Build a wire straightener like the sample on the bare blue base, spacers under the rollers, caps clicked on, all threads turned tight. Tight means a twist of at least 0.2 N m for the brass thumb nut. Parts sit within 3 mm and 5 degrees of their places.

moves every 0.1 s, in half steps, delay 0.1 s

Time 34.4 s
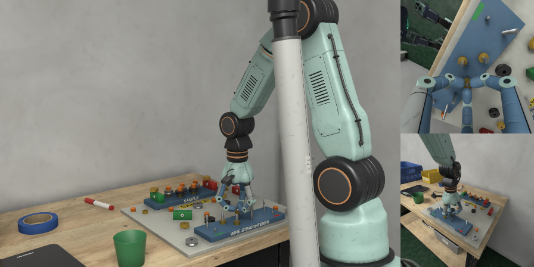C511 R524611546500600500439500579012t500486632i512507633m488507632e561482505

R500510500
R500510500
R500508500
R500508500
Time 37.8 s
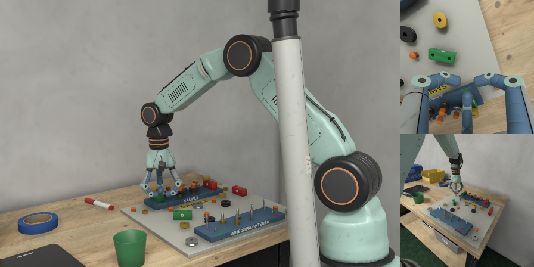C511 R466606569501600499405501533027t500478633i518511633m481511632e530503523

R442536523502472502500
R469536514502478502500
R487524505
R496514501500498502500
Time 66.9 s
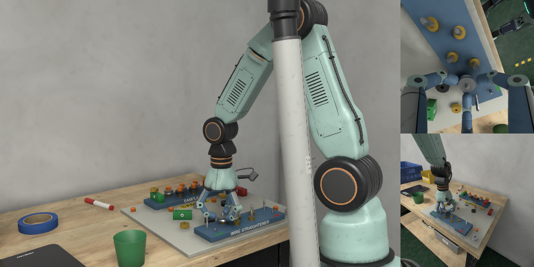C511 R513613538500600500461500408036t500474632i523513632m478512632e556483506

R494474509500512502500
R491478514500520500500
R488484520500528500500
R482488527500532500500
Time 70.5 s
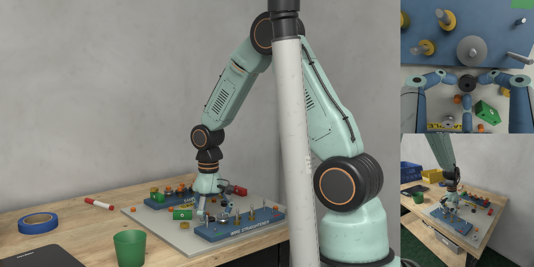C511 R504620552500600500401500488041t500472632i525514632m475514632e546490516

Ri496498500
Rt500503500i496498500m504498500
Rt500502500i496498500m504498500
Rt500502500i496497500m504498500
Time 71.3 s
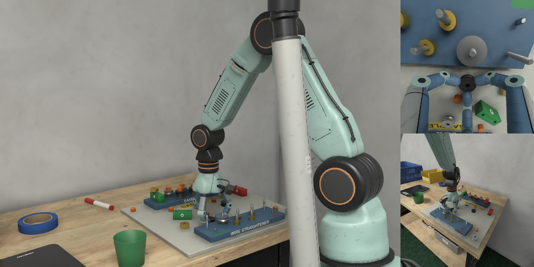C511 R504620552500600500401500488028t500478632i520511632m482510633e546490516

Rt500507496i489494493m509495494
Rt500508496m510494494
Ri488493492m510493493
Rt500509495i487493492m511493492
Ri486493491m512493492
R500500500t500510494m512492491
R500490500i485492490m513492491
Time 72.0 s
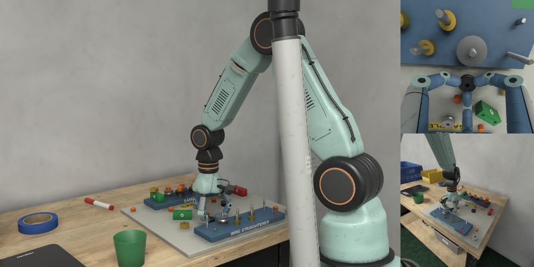C511 R504620552500600500401500488026t500479632i519510632m483510632e546490516

R502476498
R507448493500502500500
R515428485500504500500
R535432468500506500500
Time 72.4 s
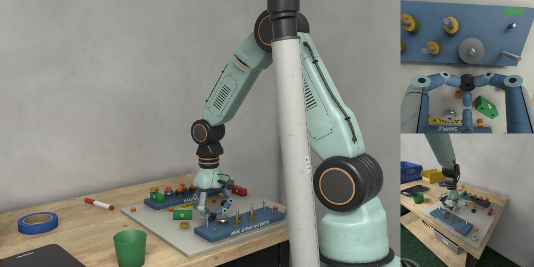C511 R505614552500600500401500488025t500479632i518510632m483510632e549488513

R554454454498506500500
R564476448498506500500
R561496451500506500500
R544508462500506500500
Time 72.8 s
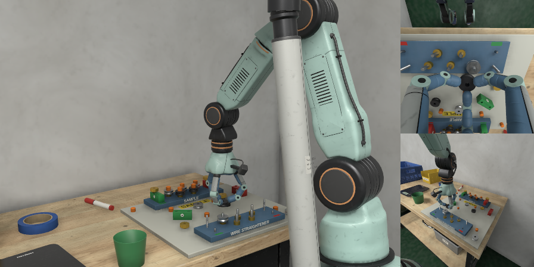C511 R515604543500600500400500493025t500479632i518510632m483510632e562481502

R530510473498506498500
R515510487
R507508495
R502506498500500500500
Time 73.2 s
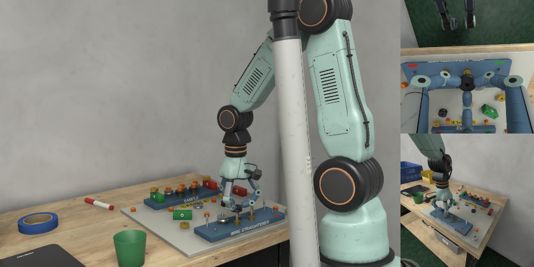C511 R522605536500600500400500496025t500479632i518510632m483510632e567479498

hold
hold
hold
Rm512491491
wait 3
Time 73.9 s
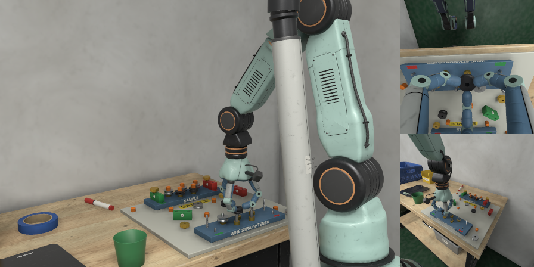C511 R523606536500600500400500496025t500479632i518510632m483510632e567479498

R498504500
R498508500
R500510500
R500508500
R500508500
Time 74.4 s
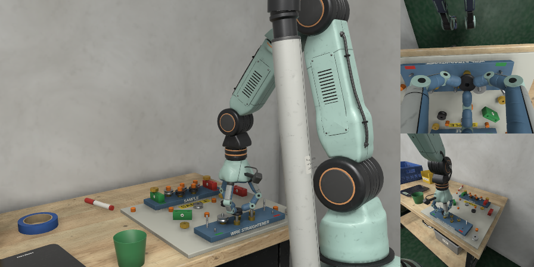C511 R522608536500600500400500496025t500479632i518510632m483510632e566480499

R500508500
R500510500
R500510500
R500510500
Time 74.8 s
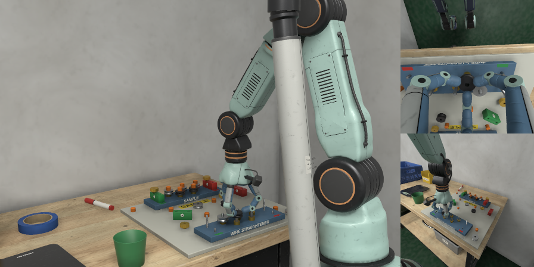C511 R522610536500600500400500496025t500479632i518510632m483510632e564480500

R500508500
R500508500
R500510500
R500510500
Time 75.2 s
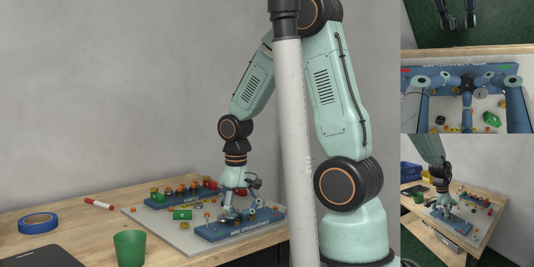C511 R522611536500600500400500496025t500479632i518510632m483510632e563481501

R500506500
Ri486491490m512491491
hold
hold
Rt500506497i493495496m506495496
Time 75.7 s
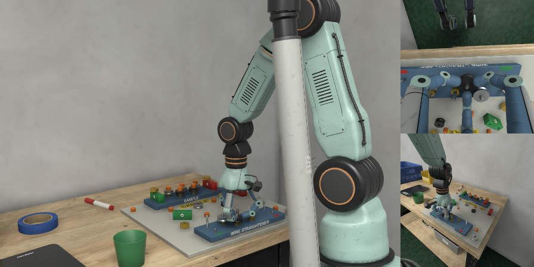C511 R522613536500600500400500496025t500479632i518510632m483510631e562481502

Rt500501500i499500500m501500500
Rt500498500i502501500m498501500
Rt500495500i504502500m496502500
R500502500i504502500
Rm496502500
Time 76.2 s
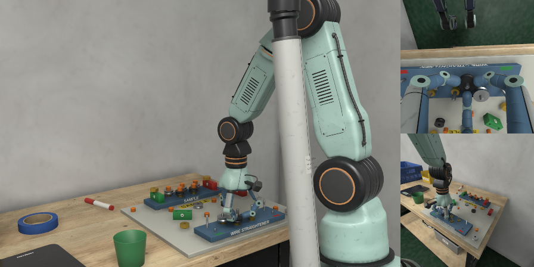C511 R522613536500600500400500496028t500477632i519511632m481510632e562481502

Ri502501500m498502500
Ri501501501m498501501
R500498500m499501501
R500494500
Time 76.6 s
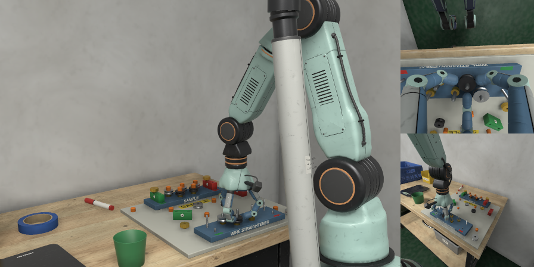C511 R522613536500600500400500496036t500474632i522512632m478513632e562481502

R502488500
R505482503
R520478514500496500500t500498500i502501500m498501500
R543474529500488500500
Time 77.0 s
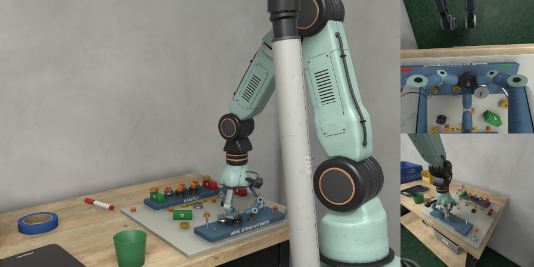C511 R523610537500600500400500496036t500474632i523513633m477513632e564480501

R561476541500480500500m498501500
R568484546500472500500i501501500
R570492549500466500500
R572498549500466500500
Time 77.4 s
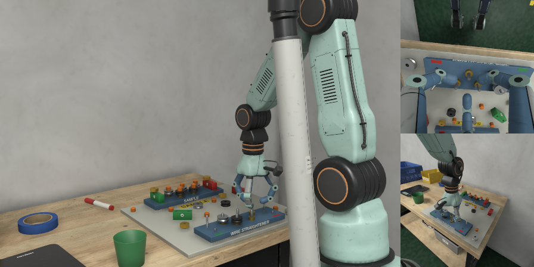C511 R536606546499600500402499479041t500472632i525514633m475514633e569479498

R572502547500466498500
R570504547500466498500
R570508549502466498500
R570514549502466498500
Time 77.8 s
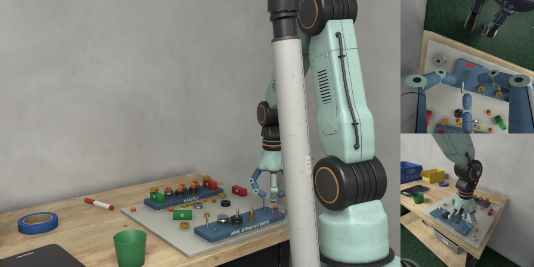C511 R552606556499600499411499455041t500472632i525514633m475514633e570479500

R561522541500466498500
R549528532500466498500
R534530523502468498500
R518528514502474498500
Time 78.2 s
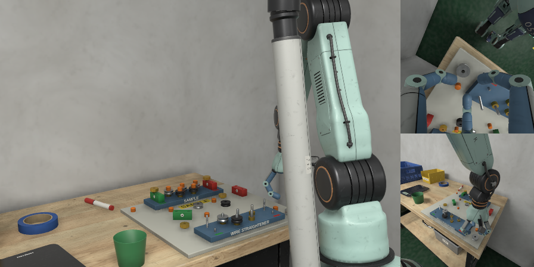C511 R564611565499600499425499434041t500472632i525514633m475514633e569481508

R507522504500484500500
R502512500500494500500
R500506500
hold
